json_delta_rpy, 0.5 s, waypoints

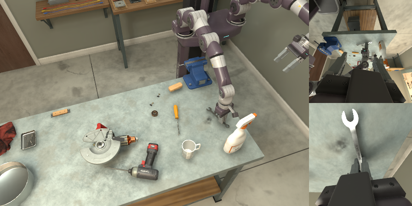R 635 -187 926, 13 4 -99, -27 96 0, 10. L 587 113 1210, -3 -58 -81, 97 -20 11, 80. Base. Camera 1207 -751 2007, -60 17 -78, 32 95 -3

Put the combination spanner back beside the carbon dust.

{"right": {"position": {"x": 0.9, "y": -0.5, "z": -2.1}, "rotation": {"roll": -0.3, "pitch": -0.5, "yaw": 0.3}, "grip": 0.00}, "left": {"position": {"x": 0.0, "y": -0.8, "z": 0.0}, "rotation": {"roll": 0.1, "pitch": 0.2, "yaw": 0.3}}, "base": {"forward": 0.0, "left": 0.4, "turn_left": 0.0}}
